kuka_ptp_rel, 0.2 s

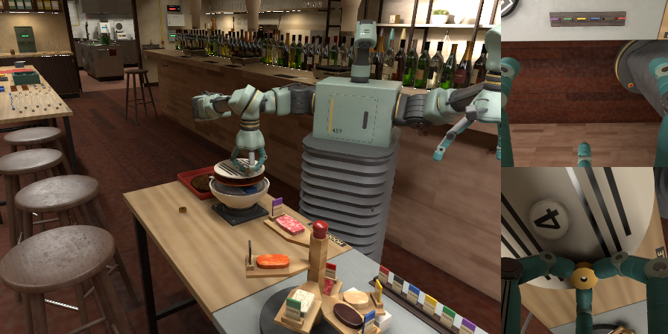R joints 85 52 -71 123 -133 132 108, 408 -243 952, 0 0 -100, -9 100 0, 21, tips 0 -20 132, 16 9 131, -16 9 131. L joints 126 44 -108 71 -119 135 -115, 527 364 1141, 0 0 -100, 0 -100 0, 142, tips 0 82 147, 71 -41 147, -71 -41 147. Torso joints 306. Base. Camera 1375 260 1411, -82 -43 -37, -46 89 0

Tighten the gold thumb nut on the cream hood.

R: PTP_REL {A1 -3.02, A2 -0.75, A3 4.11, A4 -0.25, A5 -4.12, A6 4.80, A7 22.29}
R: GRIP(6.3)
